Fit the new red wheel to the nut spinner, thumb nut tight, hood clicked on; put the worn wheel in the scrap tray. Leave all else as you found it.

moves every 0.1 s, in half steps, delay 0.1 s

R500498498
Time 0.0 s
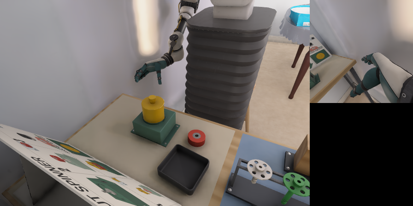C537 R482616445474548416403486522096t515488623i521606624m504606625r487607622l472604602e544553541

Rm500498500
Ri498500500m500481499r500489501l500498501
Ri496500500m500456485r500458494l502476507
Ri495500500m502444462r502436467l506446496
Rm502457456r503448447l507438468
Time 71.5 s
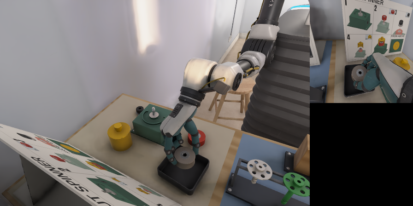C537 R510604325517591461409500459033t515513624i515577625m507545563r489543556l478542551e585572406

hold
R504510500
R502524500
R502536500
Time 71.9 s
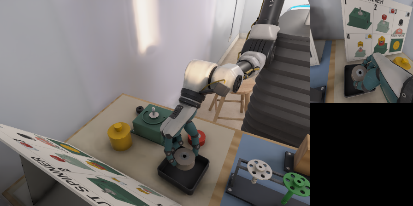C537 R510606325517591461409500459033t515513624i515577625m507545563r489543556l478542551e585572406

R500536500
R502530502
R502520502
R502512500
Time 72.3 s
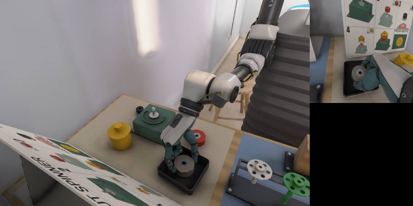C537 R510613325517591461409500459033t515513624i515577625m507545563r489543556l478542551e585573407

R502506500
R502500500
R502498500502500498500
hold
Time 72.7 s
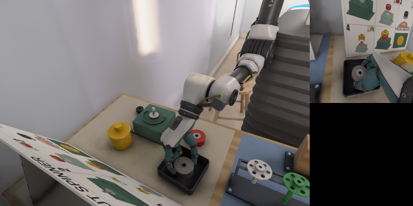C537 R510615325517591461409500459033t516513624i515577625m507545563r489543556l478542551e585573407

R504496500500500500500
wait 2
R502496500t501512499i501489498
Rt500501500i500499500
Rt500498500i500502500
Rt500496500i500504500
Rt500491500i500511500m500499503r500499502l500499501
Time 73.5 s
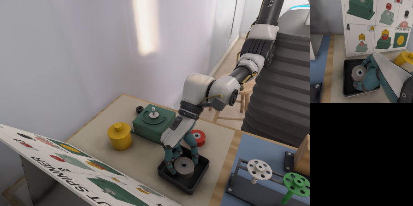C537 R510615325517591461409500459036t516511624i515578625m507545563r489543556l478542551e585572407

Rt500488500i500514500m500499506r501497503l501497503
Rt500493500i500510500r500498506l501498505
Rt500498500i500504500m500500506r500499504
Rm500500506r500500503
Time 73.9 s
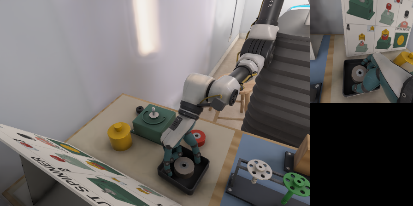C537 R510615325517591462409500459052t515500624i515592625m507544568r490540559l478539554e585572407

Rr500500502l500501503
Rr500500502
R502494500m500500501r500500502l500500502
R502484500r500500502l500500501
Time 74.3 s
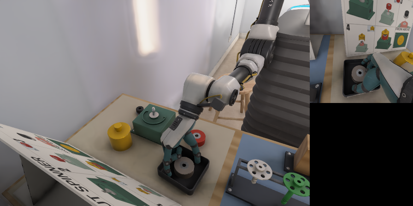C537 R510615325517591462409500459052t515501624i515592625m507544573r490540563l478540558e585572407

R502464500r500500502
R508442514496502500500m500500501r500500502l501500501
R518426538490506498500
R531430568484512494500
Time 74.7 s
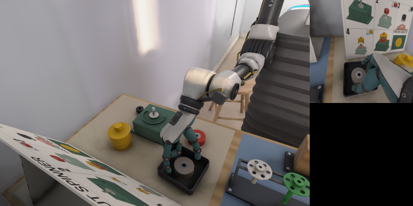C537 R510609326517590460408500460051t515501624i515592625m507544574r490540565l478540559e585573407

R539442590476514492500l500499501
R543466600472516490500
R543486600468518490500
R539514586466520490500
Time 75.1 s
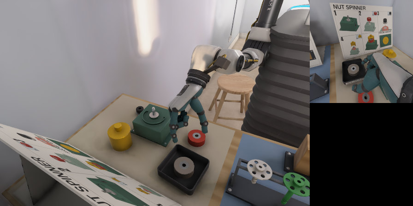C537 R517597342516583446405498469051t515501624i515592625m507544574r490540566l479539560e593579424

R533544568466520490500
R522562544470518490500
R512564524476514492500
R504546508486508496500
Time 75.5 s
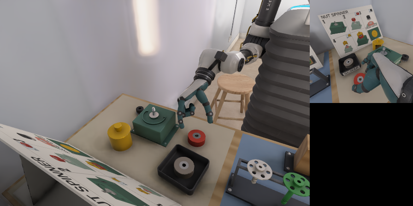C537 R523604355512567427401499483051t515501624i515592625m507544574r490540566l478539560e603581446

R502524502494504498500
hold
hold
hold
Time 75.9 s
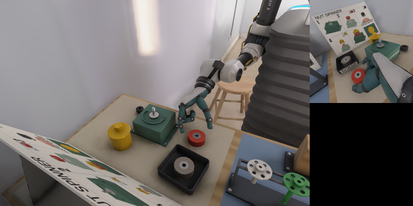C537 R524610356510562422401500487051t515501624i515592625m507544574r490540566l478539560e605581449

hold
hold
R500500496
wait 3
R502506494t500505500i500495500
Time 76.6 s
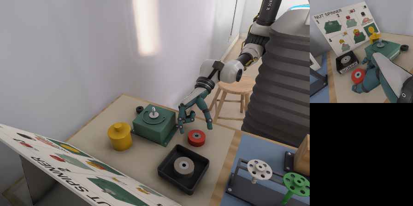C537 R524610356510562422401500487051t515501624i515592625m507544574r490540566l478539560e605581448

R502514488
R502520486t500505500i500495500
R502518486t500505500i500495500
R502514490t500505500i500495500
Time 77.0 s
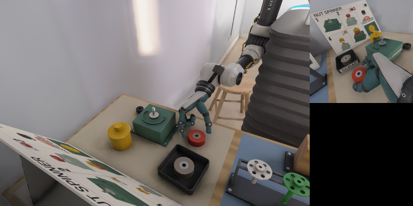C537 R524614354510562422401500487044t515506624i515587625m507544574r490540566l478539560e606581446

R502508494t500505500i500495500
Rt500504500i500495500
Rt500504500i500495500
Ri500495500
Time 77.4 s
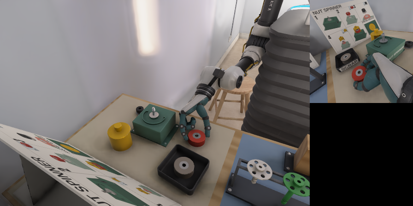C537 R524615353510562422401500487035t515512624i515580625m507544574r490540566l478539560e606581445

R502498498i500497500
Rt500511499i501488499m500500498r500500498l500501498
Rt501520497i502480496m500500497r500500497l501500497
Rt501523496i502477495l501501497
Rt502524496i503475495m500500497r500500497l501501497
Rm500500497r500500497
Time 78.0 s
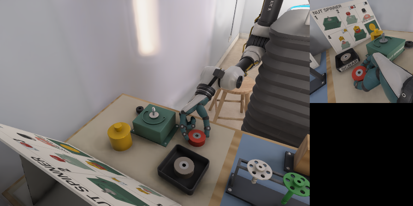C537 R524616353510562422401500487032t515513624i515578625m507544572r490540563l479539557e606581444

Ri503476495m500500497l500500498
Rt502525496m500500497r500500497l500500498
R500490498
R500476498i502477495m500500497r500501497l500501498
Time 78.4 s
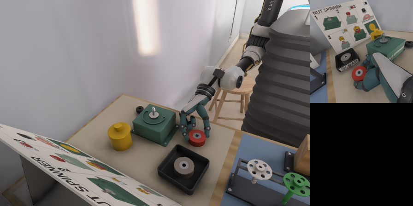C537 R524616353510562422401500487032t515513624i516578625m507544568r490540560l479540554e606581444

R496452500
R486424506m500500497r500501498l500501498
R468408514500504500500
R448406522500508500500
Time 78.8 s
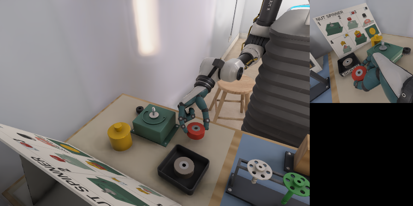C537 R522605354510562422401500487032t515513625i516578625m507544565r490541557l478541552e604581446

R430418531500510500500m500501498r500501499l500501499
R416432537500510500500
R408448541500512500500
R402460543500514500500r499502499
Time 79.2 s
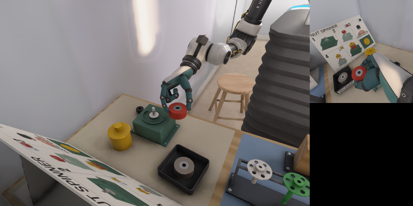C537 R507589361505562421400500494033t515513625i516578625m507545563r490542556l478542551e589579453

R416480537500512500500
R440504526500510502500
R470518514
hold
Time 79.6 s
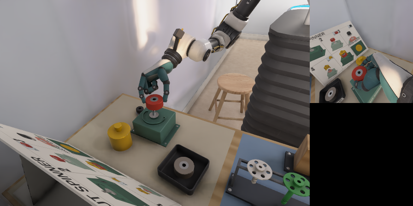C537 R491588368499562421400500502033t515513625i516578625m507545563r490543556l478542551e575573460

R500498500
hold
hold
hold
R502502500500500496500
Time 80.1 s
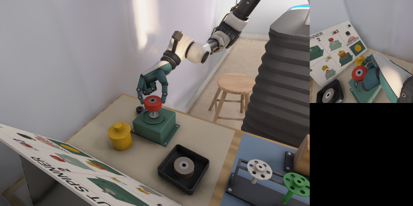C537 R490589369498562421400500502033t515513625i516578625m507545563r490543556l478542551e574573461

R502504500498500494500
R502506500
R502508500
R502508498
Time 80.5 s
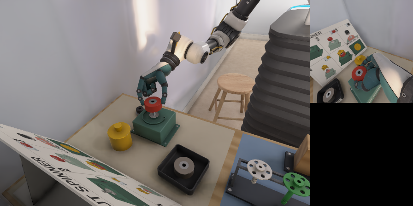C537 R490590369500561421400503502033t515513625i516578625m507545563r490543556l478542551e574572461

R502508498
R502508498
R502508500
R502508500
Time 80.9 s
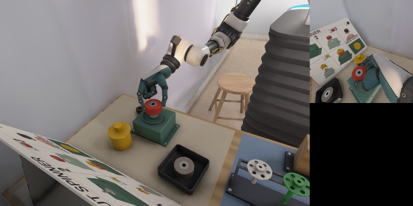C537 R490593369500561421400503502033t515513625i516578625m507545563r490543556l478542551e575573460

R502508500
R502508500
R502512500
R502496500
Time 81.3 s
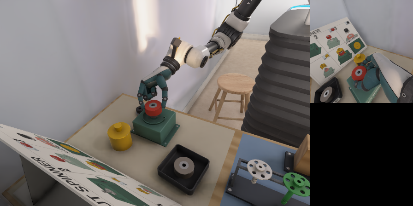C537 R490594369500560420400502502033t517513625i516578625m507545563r490543556l478542551e576573460

hold
hold
hold
hold
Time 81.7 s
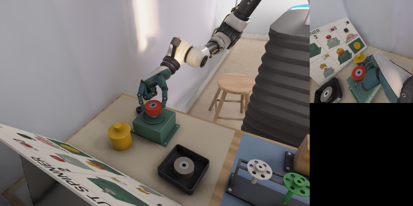C537 R490594369500561421400502502033t516514625i516578625m507545563r490543556l478542551e575573460

hold
R502480498
R502464498
R502464498
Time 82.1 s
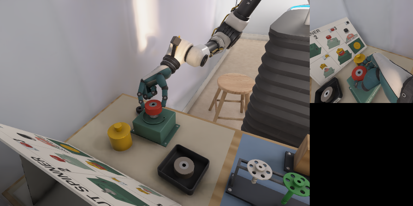C537 R490592369500561421400503502033t515514625i516578625m507545563r490543556l478542551e575573460

hold
hold
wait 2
R500500500
R500504500500500498500
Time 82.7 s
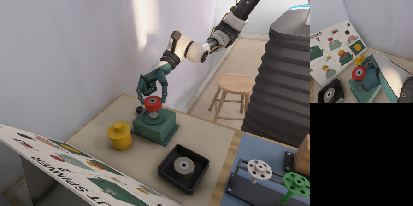C537 R490589369500561421400503502033t515514625i516578625m507545563r490543556l478542551e574572461

R502506498
R502508498
R502508498
R502508500
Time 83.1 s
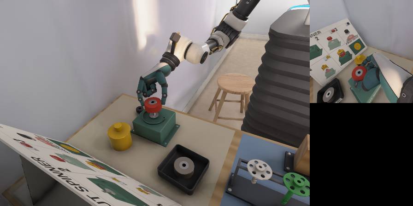C537 R490591369501561421400504502033t515514625i516578625m507545563r490543556l478542551e574572461

R502508500t503525495
R502510500
R502508498
R502508498
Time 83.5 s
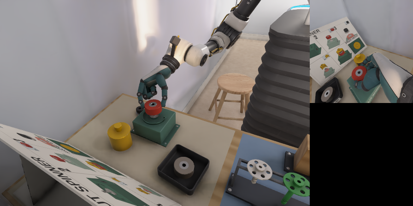C537 R490593369501561421400504502033t516514625i516578625m507545563r490543556l478542551e575573460

R502508500
R502496500500500500500
hold
Rt500524495
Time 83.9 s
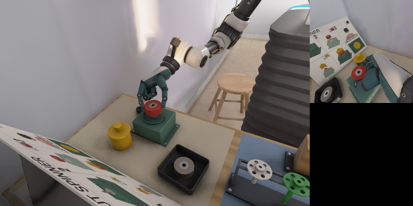C537 R490594369500560420400503502033t518514625i516578625m507545563r490543556l478542551e575573460

hold
hold
hold
R502480498
